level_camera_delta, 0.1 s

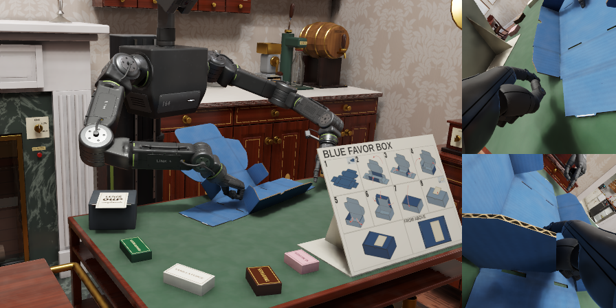R 28 553 1489, 10 99 5, 88 -11 47, 0, tips 28 65 79, 24 92 102, 5 34 53, -9 31 49, -19 32 46. L 324 514 1681, -3 100 -7, 24 8 97, 0, tips 28 -65 80, 24 -92 102, 5 -33 54, -8 -32 50, -19 -31 45. Base. Camera 556, 1 26 97, 100 -4 0

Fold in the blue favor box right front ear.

R499505499499500502500t500500500i501494502r500500500l500500500 L490508471509500497500t500500499i500500500m500500501r500500500l500500500 B500500500
